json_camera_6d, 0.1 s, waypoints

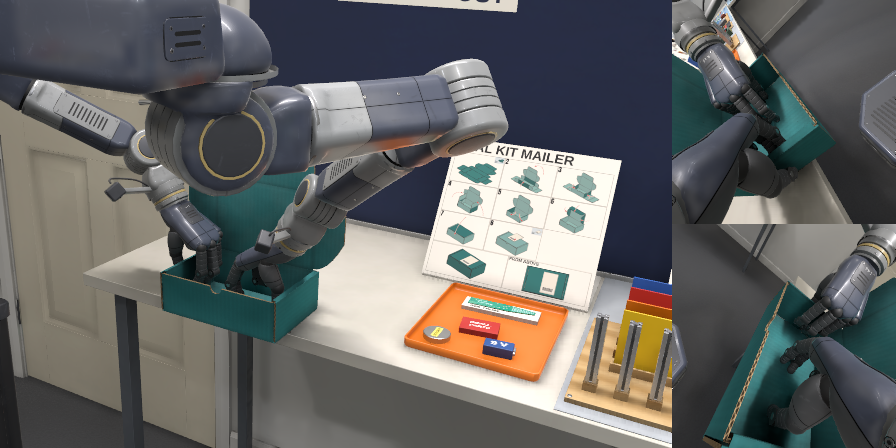R -129 138 1171, -2 93 37, -83 -22 51, 56, tips 14 16 124, 24 91 125, 6 84 125, -10 40 64, -21 39 58. L -250 101 1227, -8 93 37, -87 -24 43, 5, tips 17 -34 124, 22 -54 121, 5 -53 119, -11 -49 63, -21 -42 51. Base. Camera 1344, 5 -94 -33
{"right": {"position": [-0.129, 0.138, 1.171], "rotation": [-0.551, 0.293, -0.782, -0.834, -0.220, 0.506], "gripper": 0.056, "thumb": [0.014, 0.016, 0.124], "index": [0.024, 0.091, 0.125], "middle": [0.006, 0.084, 0.125], "ring": [-0.010, 0.040, 0.064], "little": [-0.021, 0.039, 0.058]}, "left": {"position": [-0.250, 0.101, 1.227], "rotation": [-0.493, 0.288, -0.821, -0.867, -0.244, 0.435], "gripper": 0.005, "thumb": [0.017, -0.034, 0.124], "index": [0.022, -0.054, 0.121], "middle": [0.005, -0.053, 0.119], "ring": [-0.011, -0.049, 0.063], "little": [-0.021, -0.042, 0.051]}, "base": [0.000, 0.000, 0.000]}

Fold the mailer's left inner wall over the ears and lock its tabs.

{"right": {"position": [-0.125, 0.154, 1.173], "rotation": [-0.547, 0.292, -0.785, -0.837, -0.196, 0.511], "gripper": 0.057, "thumb": [0.015, 0.010, 0.124], "index": [0.024, 0.083, 0.126], "middle": [0.006, 0.083, 0.125], "ring": [-0.010, 0.040, 0.064], "little": [-0.021, 0.039, 0.058]}, "left": {"position": [-0.252, 0.100, 1.231], "rotation": [-0.467, 0.279, -0.839, -0.883, -0.203, 0.423], "gripper": 0.001, "thumb": [0.019, -0.064, 0.111], "index": [0.022, -0.053, 0.121], "middle": [0.006, -0.055, 0.120], "ring": [-0.011, -0.045, 0.061], "little": [-0.021, -0.042, 0.050]}, "base": [0.000, 0.000, 0.001]}
